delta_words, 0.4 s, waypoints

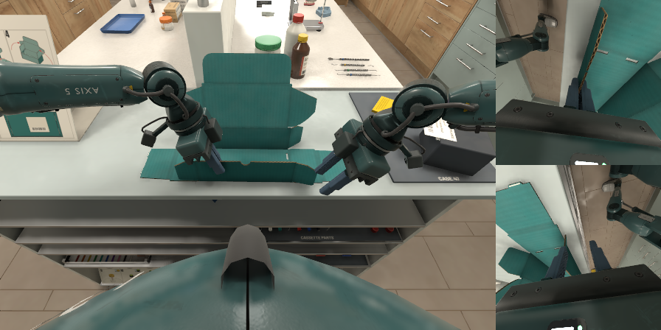R 159 386 286, -43 90 1, 0 1 -100, 42. L -65 397 329, 35 94 -7, 1 7 100, 3. Base. Head 0 50. Camera 1350, 0 76 64, 100 0 0

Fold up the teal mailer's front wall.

R down 3 near 1 tipaway 0 close 1 L right 3 down 5 tipnear 3 ccw 1 open 1 B500500500
